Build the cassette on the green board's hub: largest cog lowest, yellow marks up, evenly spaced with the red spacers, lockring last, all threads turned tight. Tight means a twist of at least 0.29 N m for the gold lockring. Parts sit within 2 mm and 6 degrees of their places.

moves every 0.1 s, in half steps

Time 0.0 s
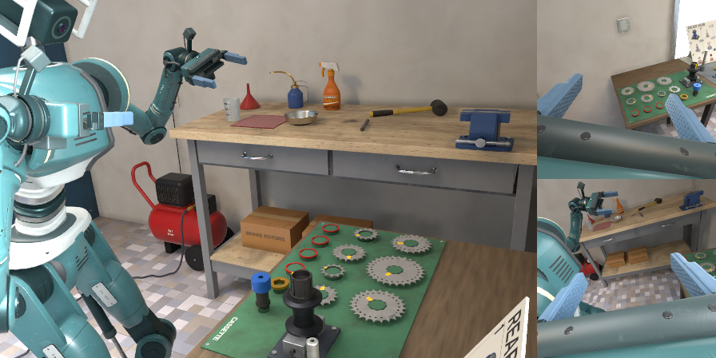C520 R427534449537520591592506461110e385594408 L470536572574514434434536434110e394584642

hold
B503498495
B512493484
B524486468
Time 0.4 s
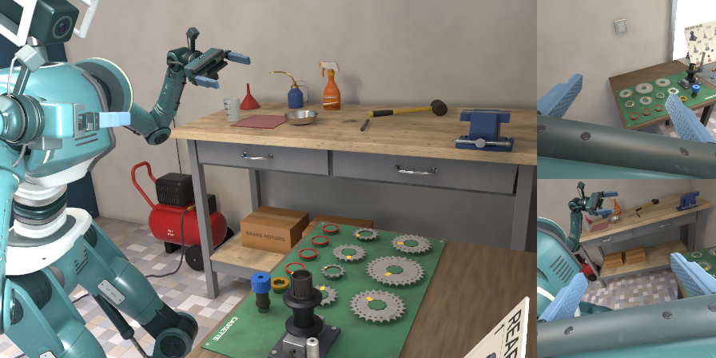C520 R427534445540520589591505458110e385594406 L475535567572514432432536436110e398584640

B534479453
B542473441
B547469434
B549468431
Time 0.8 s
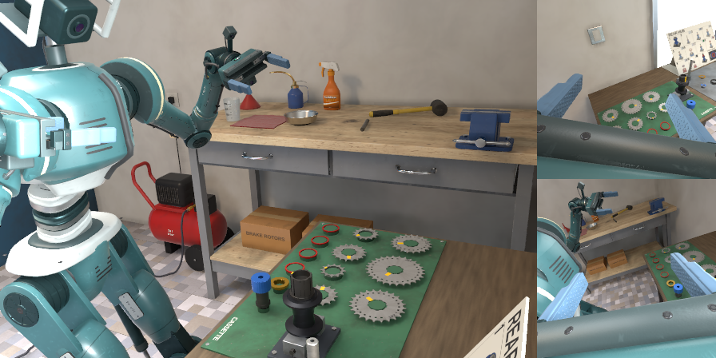C520 R430534424554520582583506444110e381594392 L496536537560514421423536448110e434584620

B548469432
B544471437
B538475446
B530481457
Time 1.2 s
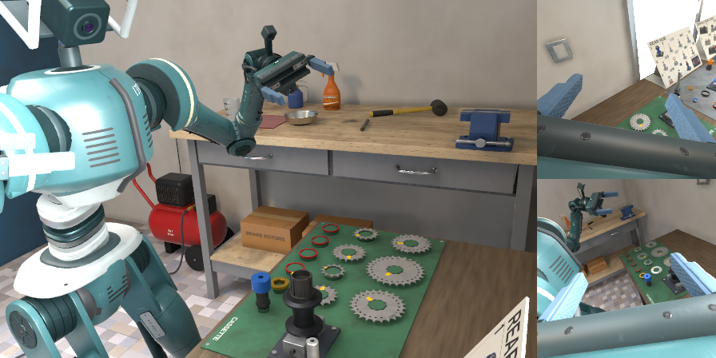C520 R429534398568520570571506430110e374594376 L515536496544515411414536464110e470584590

B520488472
B509495488
hold
hold
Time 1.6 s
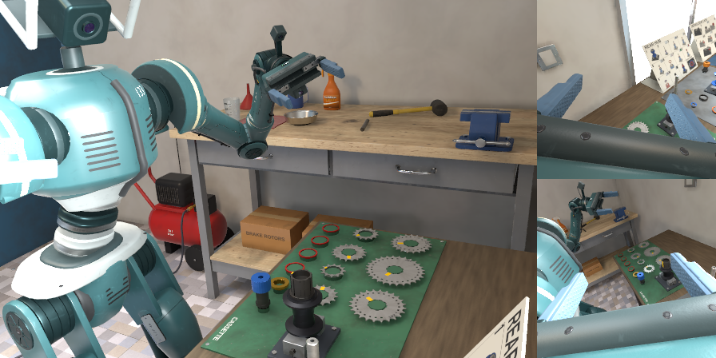C520 R427534392572520567567506426110e372594372 L518536485539514409412536468110e479584581

hold
hold
hold
hold
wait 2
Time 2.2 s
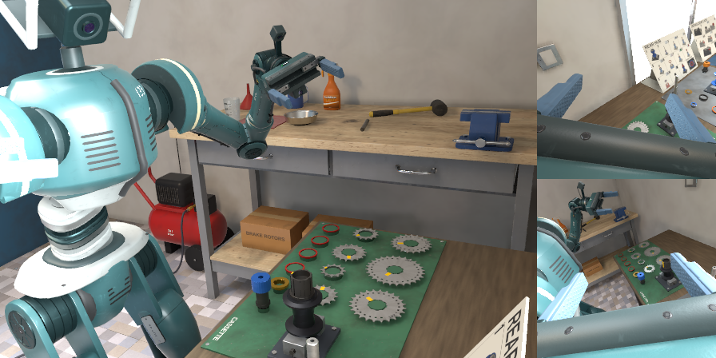C520 R427534392572520567567506426110e372594372 L518536485539515409412536468110e478584581

L497500497500502500500
L491500495499506502500
L488498492499508504500
L486498490496510505500e500492506
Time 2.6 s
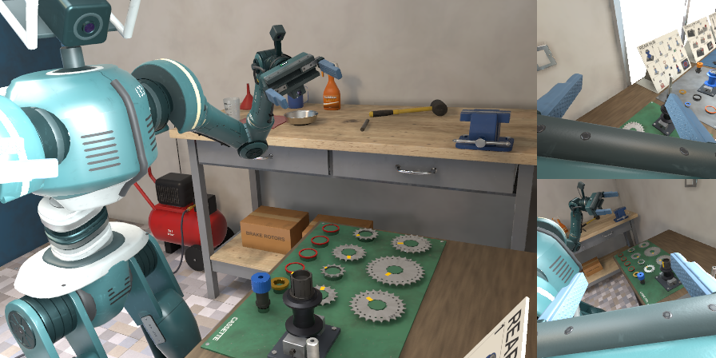C520 R427534392572520567567506426110e372594372 L516535484535514407410534472110e479584581

L481498486496514505500e502488507
L475496486496516507500e503490505
L473494486496518507500e505490504
L471492485495520509500e507486504
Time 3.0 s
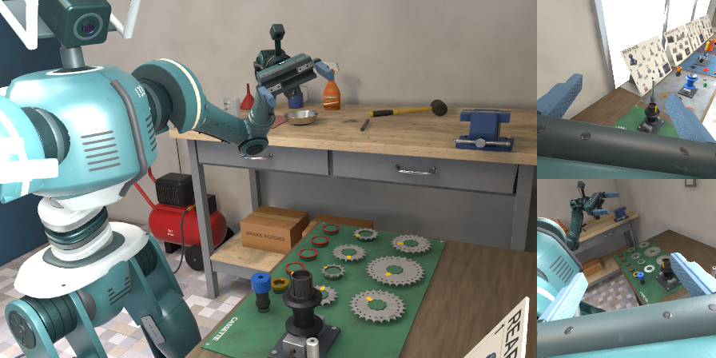C520 R427534392572520567567506426110e372594372 L511535481522513403406528483110e479581582

L469490484494522513500e506484506
L465488483492522514500e506484506
L465486485491522516500e506484506
L466480490490524518500e506482506
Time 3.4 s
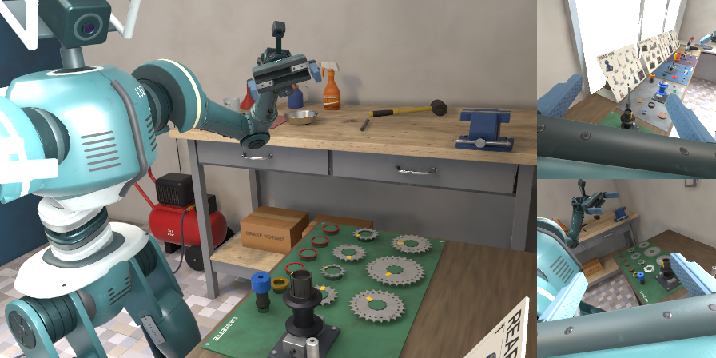C520 R427534392572520567567506426110e372594372 L503532477504509400401516497110e481578584

L467476492488524519500e506480508
L469474493487524521500e506480508
L474470496484522524500e504480507
L480464498483520528500e503478509
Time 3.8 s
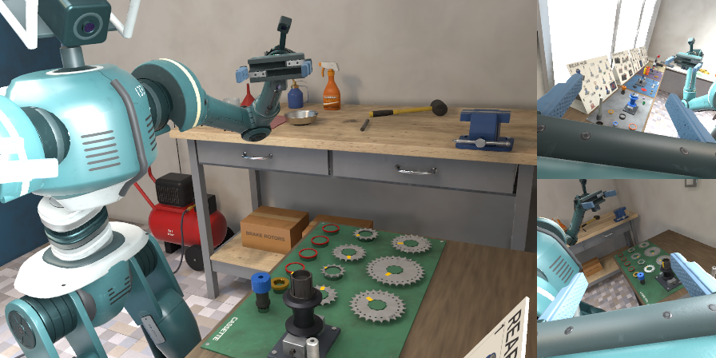C520 R427534392572520567567506426110e372594372 L498526476488499401401502512110e482573586

L485462500484518531500e506476508
L493458502484516533500e506474508
L503456503483512535500e503474511
L515456505482510538500e503472509
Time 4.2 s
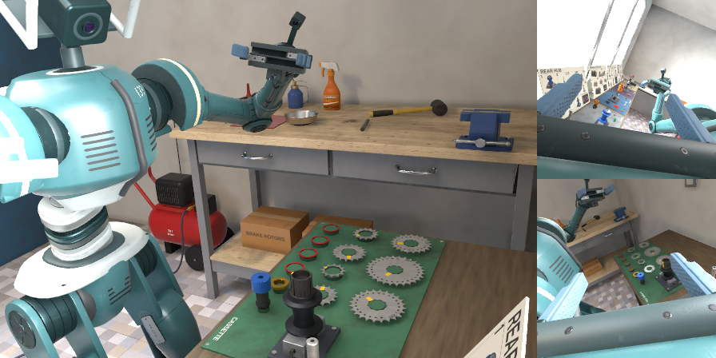C520 R427534392572520567567506426110e372594372 L496517476479483404405480524110e483567588

L527458506483506541500e501472511
L538460507485502543500e502472509
L548462508485500543500e502470509
L558468507486496546500e498470512
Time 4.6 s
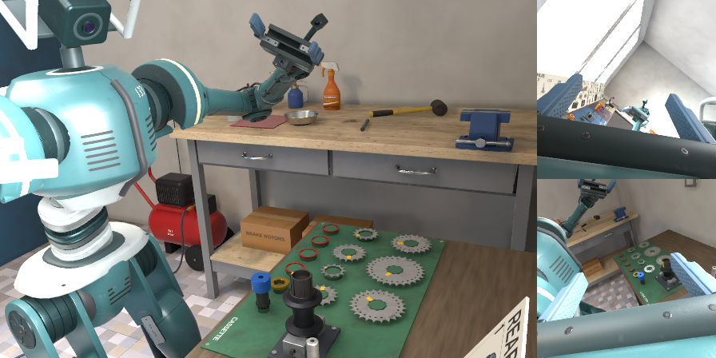C520 R427534392572520567567506426110e372594372 L506507478487464408419450531110e484560590

L569476508489492549500e500470508
L574486510491490550500e497470510
L582494512493486550500e495468509
L602504516495478551500e498476506
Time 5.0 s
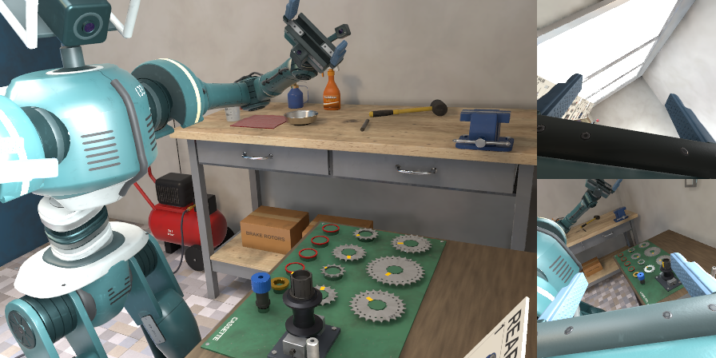C520 R427534392572520567567506426110e372594373 L524505480511458410440425527110e483553592

L639522525495462551500e505496497
L660540530501450546500
L654562528510450543500
L636578520519454541500e531534468
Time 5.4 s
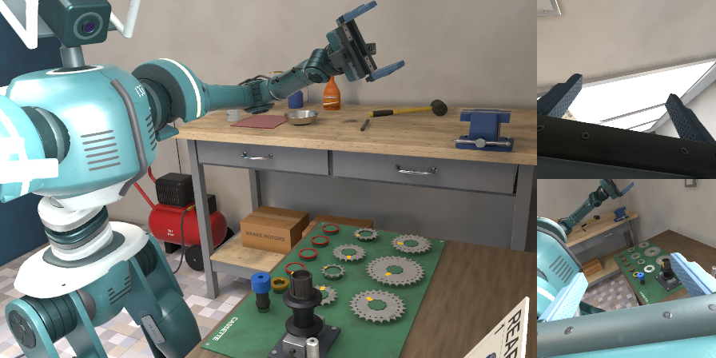C520 R427534392572520567567506426110e372594373 L553514486549469419460409510110e486555590

L614592512525462543500e531536466
L590602500529472542500e536530459
L566606491533482542500e536522457
L543606484537490543500e533516460
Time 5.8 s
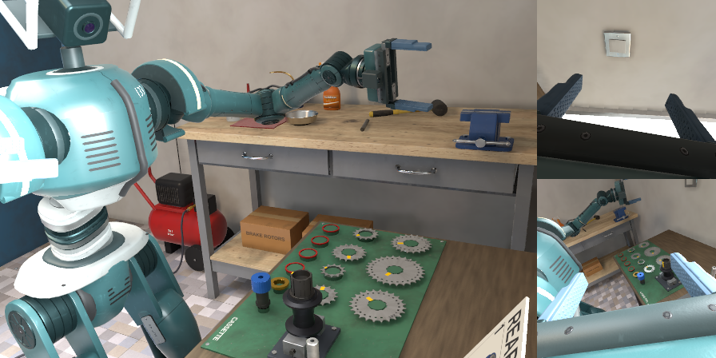C520 R427534392572520567567506426110e372594372 L574538486570511430494402479110e493561581

L522604477540498541500e534510456
L506604473540504539500
L494610465545510539500
L488618457547518537500
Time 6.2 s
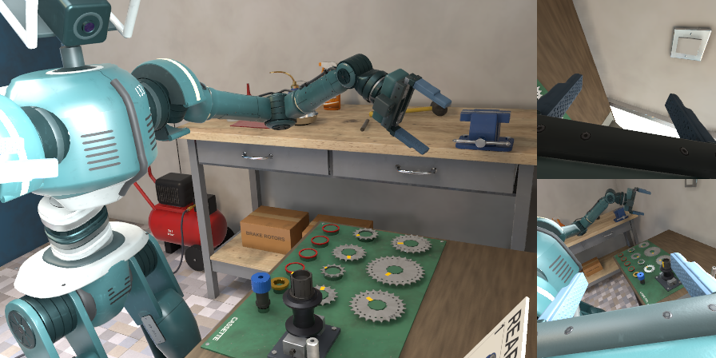C520 R427534392572520567567506426110e372594373 L575562479558552437520417448110e501563571

L484620451548522535500e542496431
L477610453547526531500e539486433
L470592460547528525500e533488433
L468576469544528522500e528486435
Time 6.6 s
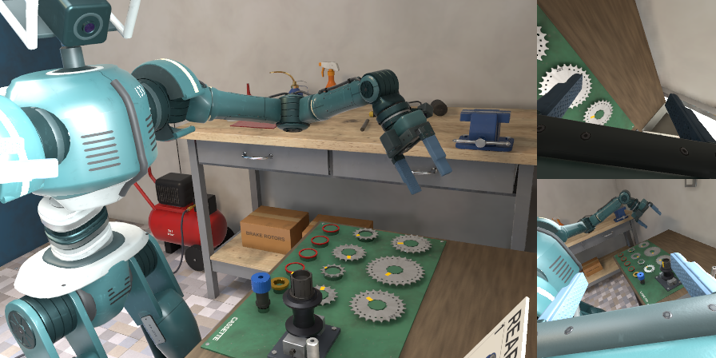C520 R427534392572520567567506426110e372594372 L569585470531582453521445419110e509561556

L467562477542526521500e525478439
L469548484538526518500e522476442
L469534491535524515500e518476447
L474524496533522514500e513476452
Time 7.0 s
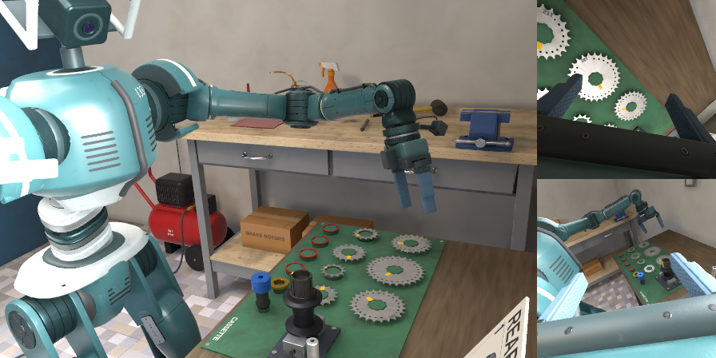C520 R427534392572520567567506426110e372594372 L562595467512596474510473404110e514556544

L479516500530520511500e512474453
L482510503526516510500e507478462
L484504504522514509500e506480466
L488500505519512506500e504482474
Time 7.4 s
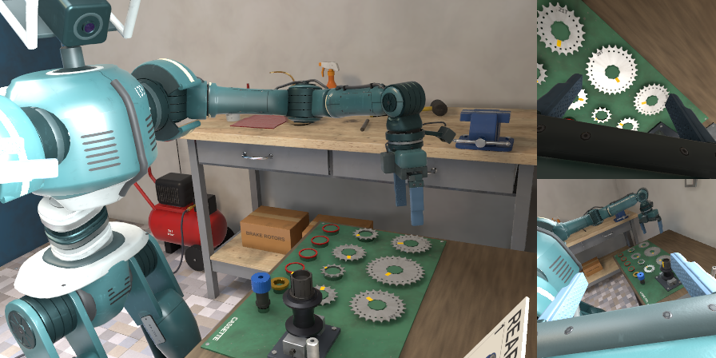C520 R427534392572520567567506426110e372594372 L559597468503600492499492400110e516551535

L492500506515510505500e501488482
L494498505511506505500e501492484
L495498503507504504500
L498498499504502501500
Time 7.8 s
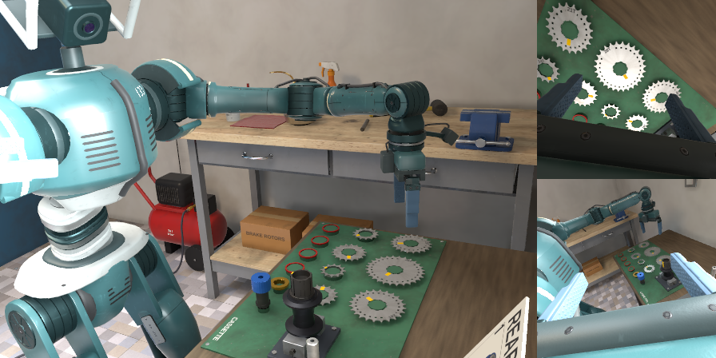C520 R427534392572520567567506426110e372594372 L557596469500600499494499400110e516549531

hold
L500500500
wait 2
L497498503500498500500
L492498506500496500500
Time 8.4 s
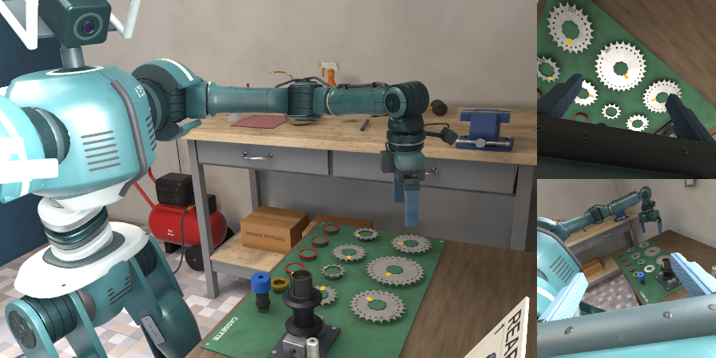C520 R427534392572520567567506426110e372594372 L557596469500600500495500400110e516549531

L490516505500486500500
L490540505500476500500
L491556508500466500500
L491562508500458500500
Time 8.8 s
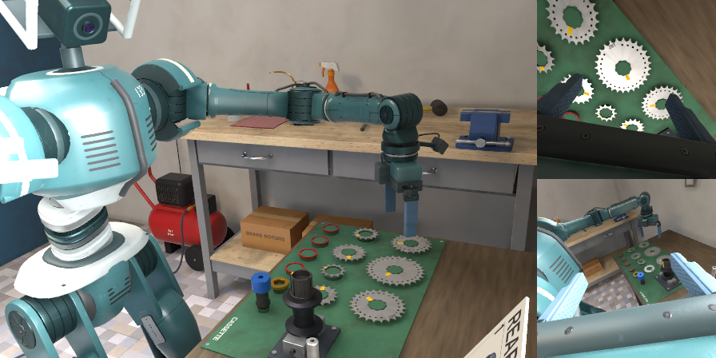C520 R427534392572520567567506426110e372594372 L555602470500600500508500400110e515553534

L493562504498458499500e494526513
L495558503498460499500e496520507
L497552503500468500500
L497548503500478500500
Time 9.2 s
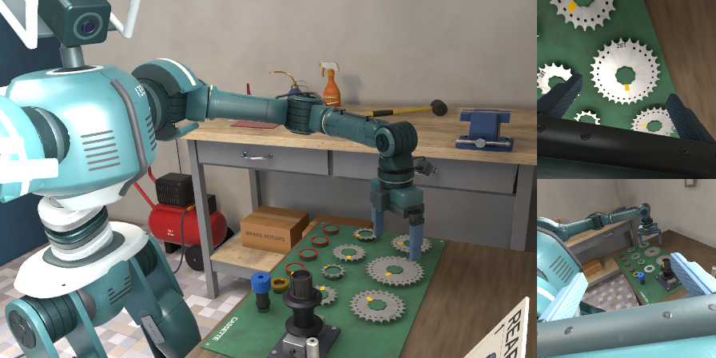C520 R427534392572520567567506426110e372594373 L554616471500600500540500408110e514559535

L498536501500488500500
L500522500500494500500
L500510500
hold
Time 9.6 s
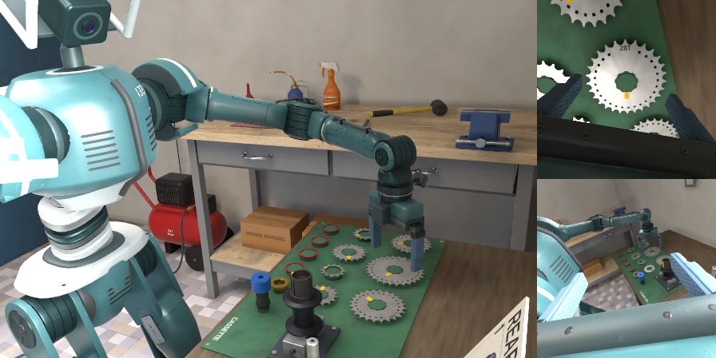C520 R427534392572520567567506426110e372594373 L553622471500600500546500411110e514561535

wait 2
L500500500
L501510498
L501528496499502502500
L501536496
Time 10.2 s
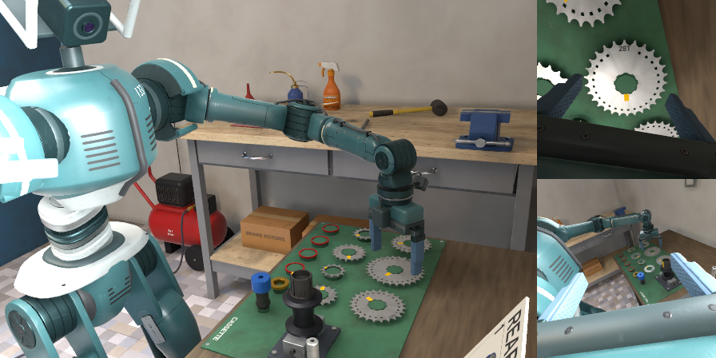C520 R427534392572520567567506426110e372594373 L553624471500600500545500411110e513562534

L499526498
L500516500
L500512500
L499510502
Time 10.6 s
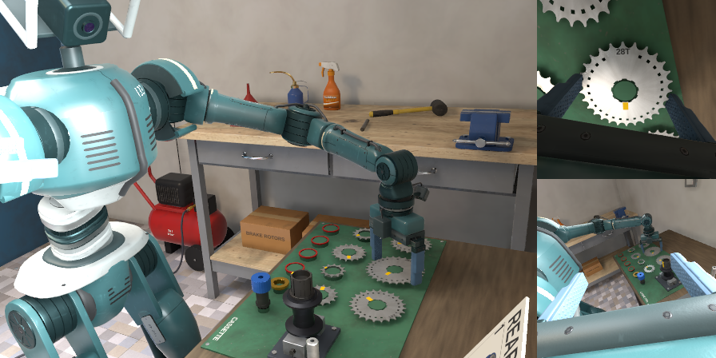C520 R427534392572520567567506426110e372594373 L553629471500600500545500411110e513564533

L497508503
L499506504
L499504504
L499504504
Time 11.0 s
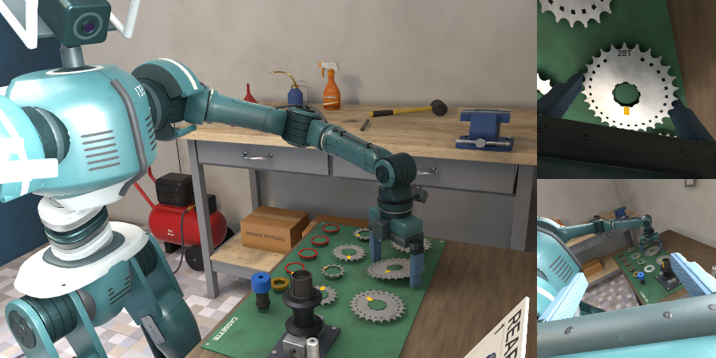C520 R427534392572520567567506426110e372594373 L553630471500600500545500411110e513565534

L498504501
L498504499
L500504500
L501504498
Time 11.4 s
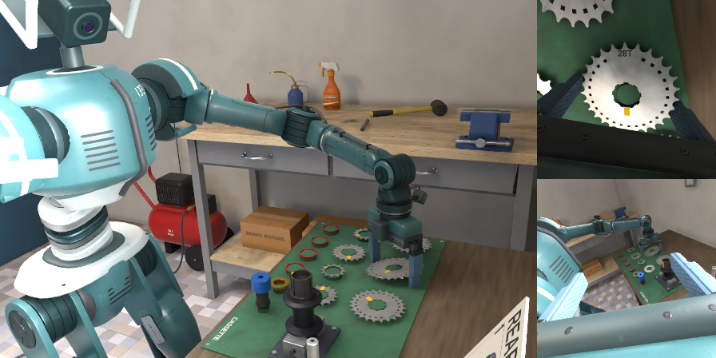C520 R427534392572520567567506426110e372594373 L553631472500600500545500411110e513565534

hold
L501502498500500500500
hold
hold
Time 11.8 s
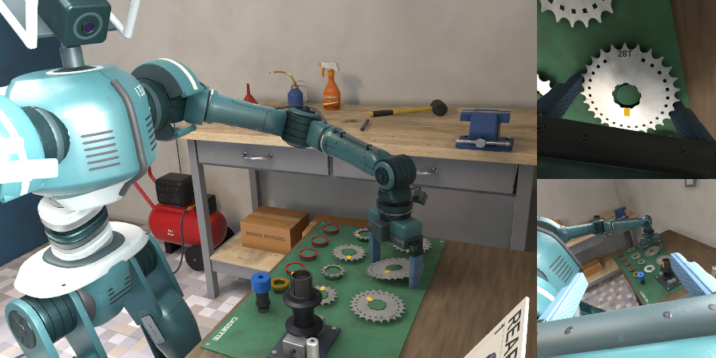C520 R427534392572520567567506426110e372594373 L553631472499600500545501411110e513565534

L501502498500500500496
hold
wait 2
L500500500
L500496500
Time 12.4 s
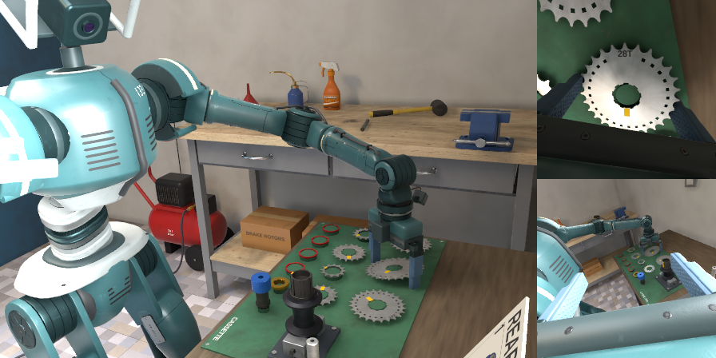C520 R427534392572520567567506426110e372594373 L553631471499600501545501411110e513565533

L500494500
L503494497
L505496491
L505496489
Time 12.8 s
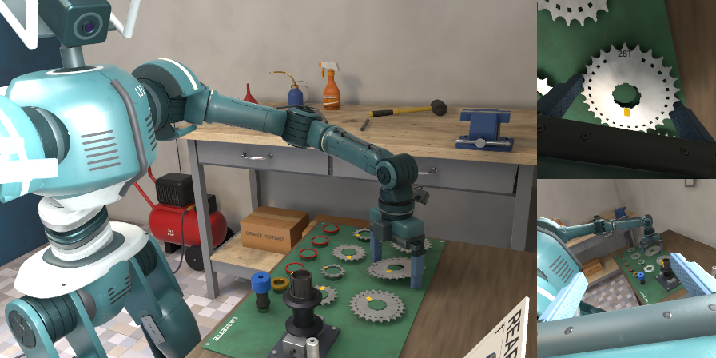C520 R427534392572520567567506426110e372594373 L553630470499600500545501411110e513565532

L505496491
L505496491
L505496491
L505496489
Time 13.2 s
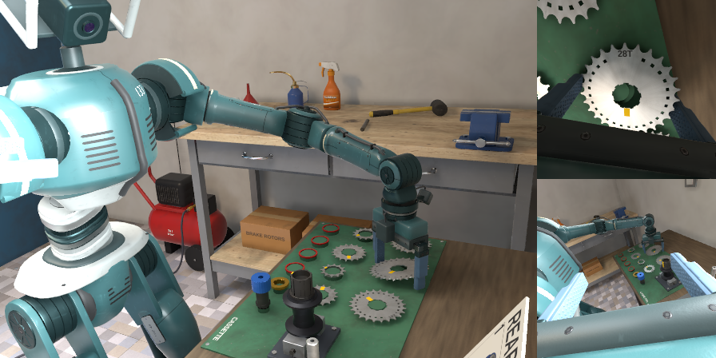C520 R427534392572520567567506426110e372594373 L555629468499600500545501411110e513565530

L505496489
L505496491
L502500492
L501504496
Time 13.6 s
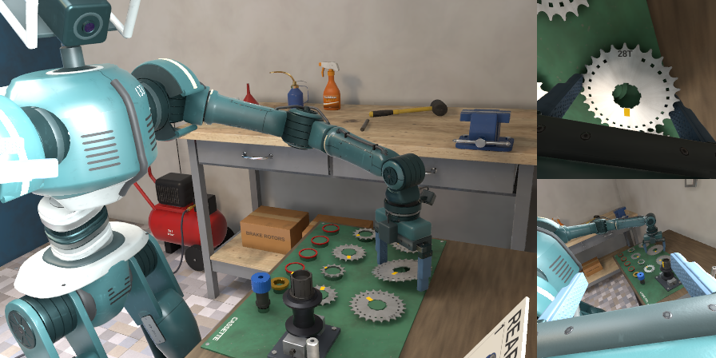C520 R427534392572520567567506426110e372594373 L555629466499600500545501411110e513564527

L500508500
L500508500
L500512500
L500514500
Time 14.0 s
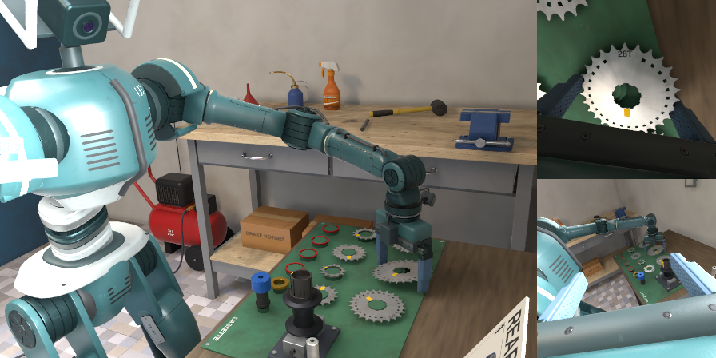C520 R427534392572520567567506426110e372594373 L555630466499600501545501411110e513565526

L500516500
L500516500
L499516502
L502500501500500500500
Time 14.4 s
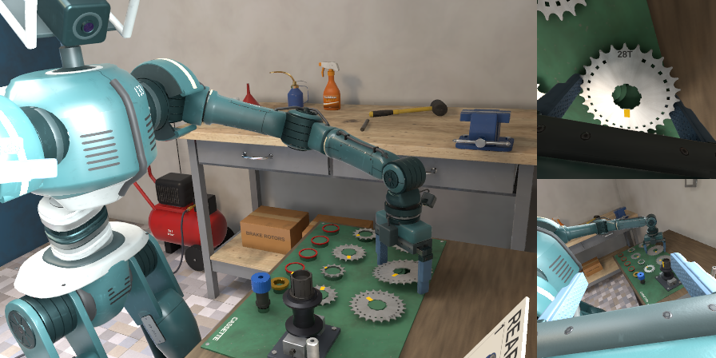C520 R427534392572520567567506426110e372594373 L555630466499600501545502411110e513565526

L500500500498500499500
L500500500
hold
hold
hold
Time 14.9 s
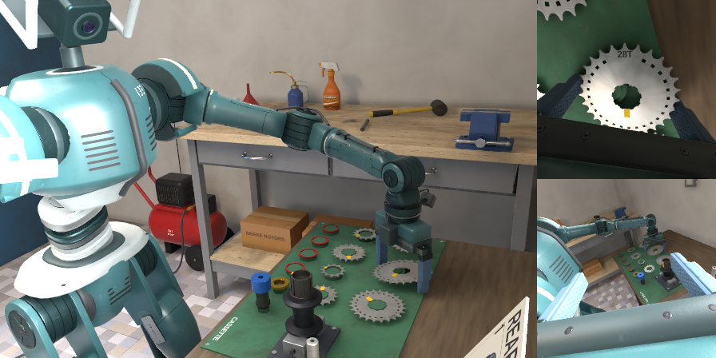C520 R427534392572520567567506426110e372594373 L555630466499600501545501411110e513565527

L499498502500500500505
L498490501
L498480499500502500500
L495460494500510500500
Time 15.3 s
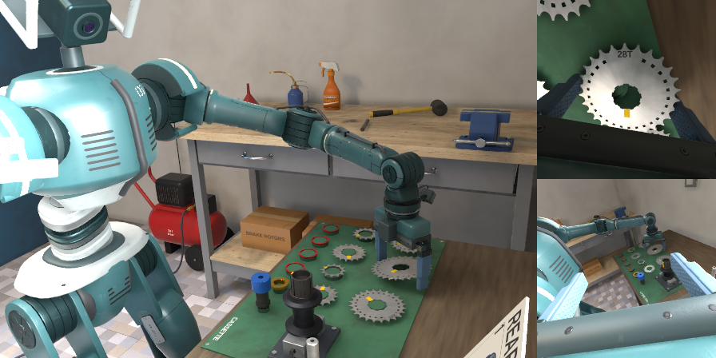C520 R427534392572520567567506426110e372594373 L555628467499600501544501410110e513564528

L487444488503518503500
L475428478507528504500
L464416466510538503500
L451412454510546501500
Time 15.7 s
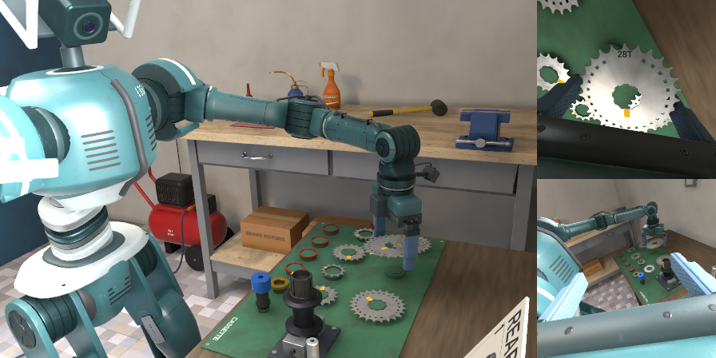C520 R427534392572520567567506426110e372594373 L550613462498600505525505403110e515558524

L439416446512548502500
L431422437512548502500
L429428432513550500500e493454433
L423438431513550498500e489440432
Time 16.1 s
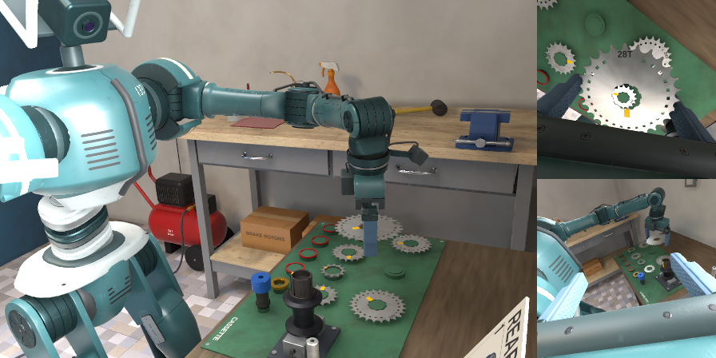C520 R427534392572520567567506426110e372594373 L534594447502599516483516403110e514549512

Re498502499 L420450427511548497500e482432430
L417464422511548497500e472442420
L417476422510548495500e465450422
L423500429508544494500e463474428
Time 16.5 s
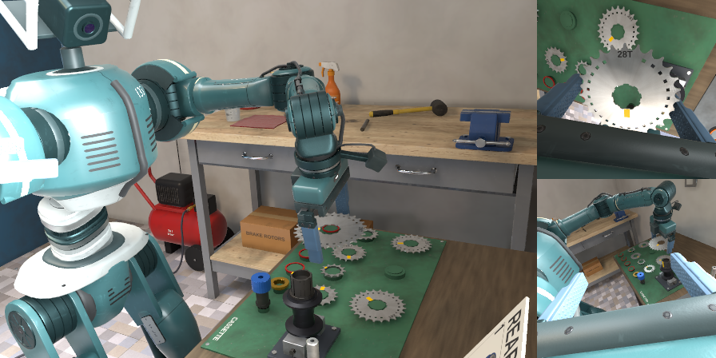C520 R427534392572520567567506426110e371594372 L516587430513597521450525417110e508536496

L433520438507538496500
L451538454505530497500
L469542470503520497500
L484534485501510498500
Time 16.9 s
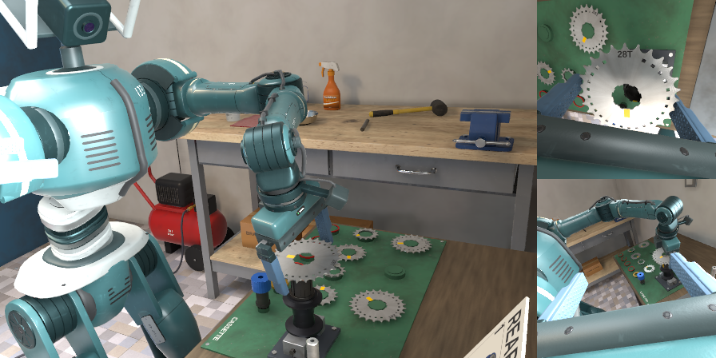C520 R427534392572520567567506426110e372594373 L506595421519596522435529430110e502538484

L492520493
L497510497
hold
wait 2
L500500500
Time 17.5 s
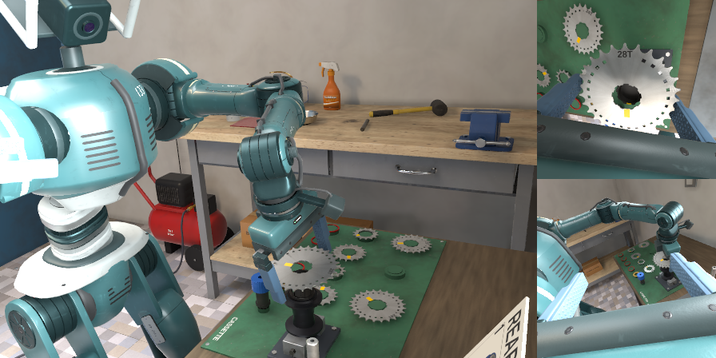C520 R427534392572520567567506426110e372594373 L506597421520596521435529430110e501540484

L498506501
L498510501
L498510501
L498510501502500501500
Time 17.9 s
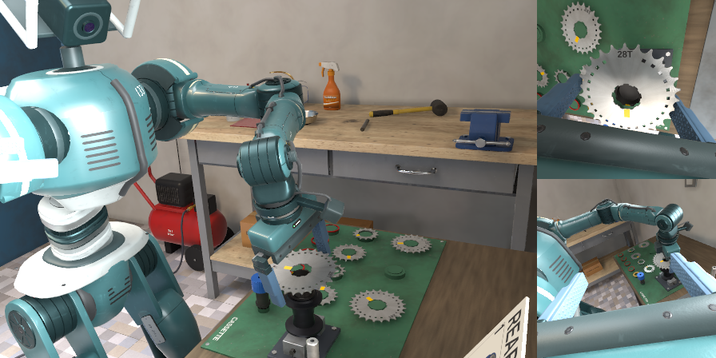C520 R427534392572520567567506426110e372594373 L505599421520596521435529430110e501541484

hold
L499504502
hold
L501502502
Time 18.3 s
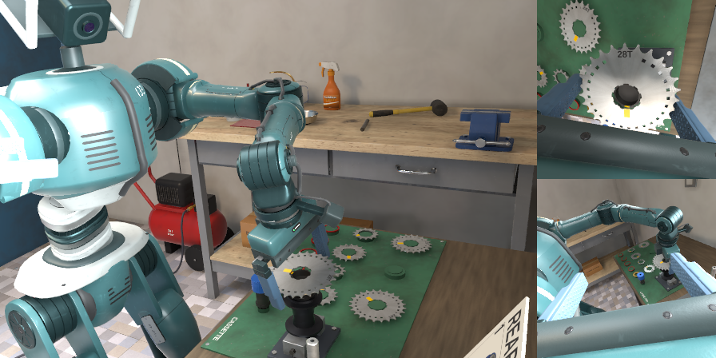C520 R427534392572520567567506426110e372594373 L505600421519596522435529430110e501541483

hold
L502500501
L502502501495500503500
L500502500491500508500
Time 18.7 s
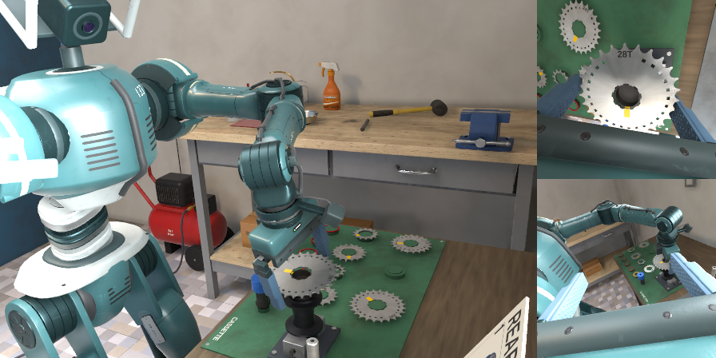C520 R427534392572520567567506426110e372594373 L505601421519596521435528430110e502542484

L500502500489500509500
L500502500489500509500
L500504500491500508500
L500506500496500505500
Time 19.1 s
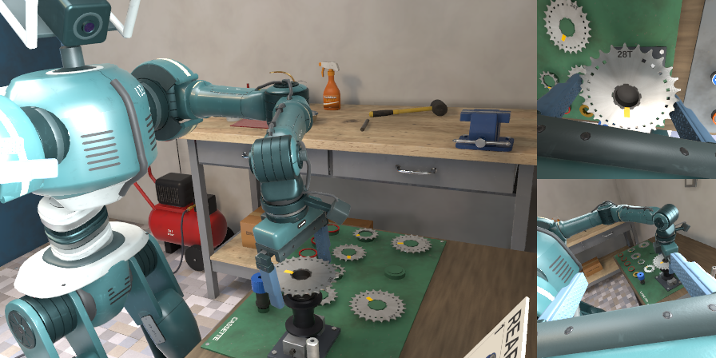C520 R427534392572520567567506426110e372594373 L505601421512598513433518428110e505543489

L500510500499500502500
L500510500
L500510500
L500508500
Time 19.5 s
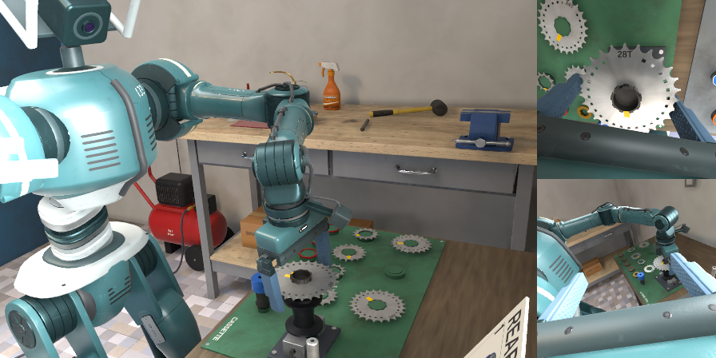C520 R427534392572520567567506426110e372594373 L505603421511599513433516428110e505545489

L500508500
L500508500
L500510500
L500510500
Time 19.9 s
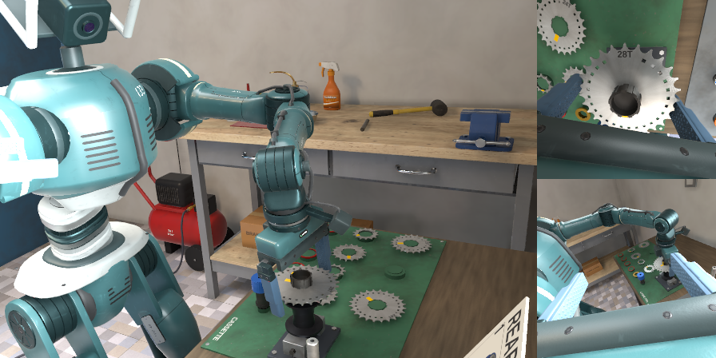C520 R427534392572520567567506426110e372594373 L505606421511599513433517428110e505546489

L500510500
L500508500
L500508500
L500508500
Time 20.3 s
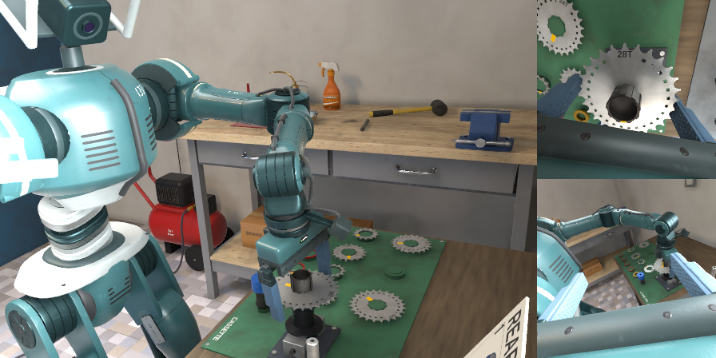C520 R427534392572520567567506426110e372594373 L505607421511599513433517428110e505547489

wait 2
L500500500
hold
L500500500500500500510
L500502500501500498500
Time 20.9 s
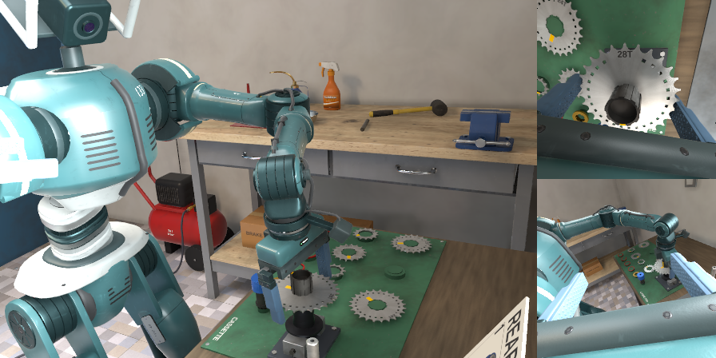C520 R427534392572520567567506426110e372594373 L505608421511599513433517428110e505547489

L500502500503500497500
L502504501506500495500
L502506501506500495500
L501504502506500495500
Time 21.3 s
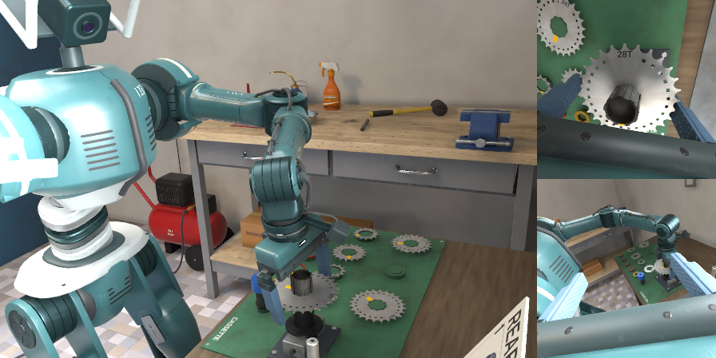C520 R427534392572520567567506426110e372594373 L505608421514598515433521428110e504547487

L501502502506500495500
L500496500506500494500
L497490497506500495500
L495488494503500497500
